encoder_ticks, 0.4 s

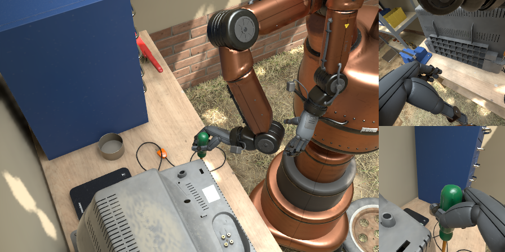R joints 35 65 21 110 61 -97 38, 431 -403 333, 51 -53 -68, -60 -78 16, 0, tips 28 44 98, 18 42 100, 6 41 103, -8 37 46. L joints -82 78 -27 124 12 -23 86, 289 -170 310, -7 -45 -89, -94 -27 21, 81, tips 13 10 103, 18 -89 104, 3 -89 105, -11 -90 102. Torso joints 524. Camera 1044 -200 1384, -53 -20 -82, -33 94 -1
2443,2791,2286,3298,2738,941,2478,0,28,44,98,18,42,100,6,41,103,-8,37,46,1116,2939,1740,3464,2188,1782,3026,81,13,10,103,18,-89,104,3,-89,105,-11,-90,102,524

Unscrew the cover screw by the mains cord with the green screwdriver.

2472,2774,2226,3395,2516,993,2474,0,21,68,81,17,34,97,3,26,93,-9,36,47,1118,2942,1739,3455,2186,1789,3025,81,13,10,103,18,-89,104,3,-89,105,-11,-90,102,525
